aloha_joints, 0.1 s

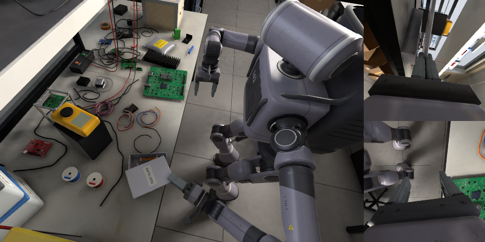R joints 78 25 -68 119 -90 99 -7, 327 -48 902, -3 20 -98, 99 17 0, 70. L joints 48 92 -105 118 81 51 -107, 388 356 819, 92 -39 -1, 1 0 100, 7. Torso joints 277. Camera 355 573 1536, 6 -56 -82, -98 -20 7
[0.831, 1.600, -1.839, 2.067, 1.406, 0.896, -1.863, 0.07, 1.367, 0.434, -1.186, 2.083, -1.568, 1.722, -0.125, 0.74, 0.277]

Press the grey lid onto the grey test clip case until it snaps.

[0.843, 1.596, -1.803, 1.995, 1.148, 0.845, -1.624, 0.00, 1.367, 0.435, -1.186, 2.083, -1.567, 1.722, -0.125, 0.74, 0.277]
